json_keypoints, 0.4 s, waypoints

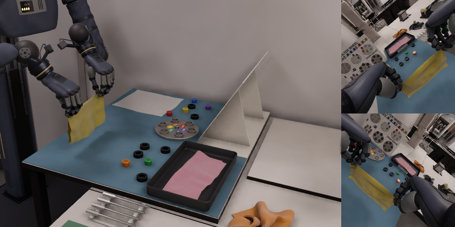R 491 -176 166, -4 10 -99, 91 41 0, 0, tips 15 41 122, 21 54 124, 4 56 124, -13 52 121, -27 54 109. L 451 -7 165, 0 -8 -100, -100 -5 0, 0, tips 15 -43 122, 21 -57 125, 4 -56 124, -13 -52 122, -28 -54 109. Base. Camera 1384 -927 670, -51 75 -41, 82 57 2
{"right": {"points": [496.5, -188.0, 285.5, 482.1, -180.4, 166.2, 500.3, -172.2, 166.2], "thumb": [15.1, 40.6, 122.4], "index": [20.9, 54.1, 124.5], "middle": [4.0, 55.5, 124.4], "ring": [-12.6, 51.8, 121.4], "little": [-27.0, 54.0, 109.1]}, "left": {"points": [450.6, 3.3, 284.8, 441.1, -7.1, 165.2, 461.0, -6.0, 165.2], "thumb": [15.0, -42.7, 122.5], "index": [20.7, -56.9, 124.7], "middle": [3.9, -56.3, 124.5], "ring": [-12.6, -51.9, 121.9], "little": [-27.8, -54.4, 109.5]}, "base": [0.0, 0.0, 0.000]}

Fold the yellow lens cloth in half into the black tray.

{"right": {"points": [507.6, -183.6, 286.7, 493.2, -176.1, 167.4, 511.5, -167.9, 167.4], "thumb": [15.6, 45.1, 120.9], "index": [20.5, 49.4, 122.8], "middle": [4.0, 54.8, 123.8], "ring": [-12.6, 51.7, 121.4], "little": [-27.1, 53.9, 109.1]}, "left": {"points": [462.7, 7.8, 286.2, 453.2, -2.6, 166.6, 473.2, -1.5, 166.6], "thumb": [16.2, -47.8, 120.8], "index": [20.4, -51.8, 122.9], "middle": [4.1, -54.7, 123.7], "ring": [-12.6, -51.8, 121.9], "little": [-27.7, -54.8, 109.5]}}
